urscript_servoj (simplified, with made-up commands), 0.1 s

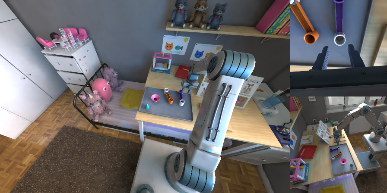R joints 5 39 4 92 -4 49 -10, 614 -24 170, -1 -1 -100, 19 -98 0, 41. Torso joints 528. Base. Camera -3 169 783, 61 16 -77, 25 -97 0
servoj([0.0947, 0.6880, 0.0775, 1.6105, -0.0734, 0.8548, -0.1767])
rq_move(159)
set_torso([0.528])
set_base([0.000, 0.000, 0.0000])

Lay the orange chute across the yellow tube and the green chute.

servoj([0.0200, 0.7557, 0.1059, 1.5486, -0.1030, 0.8430, -0.1868])
set_base([0.000, 0.000, -0.0002])
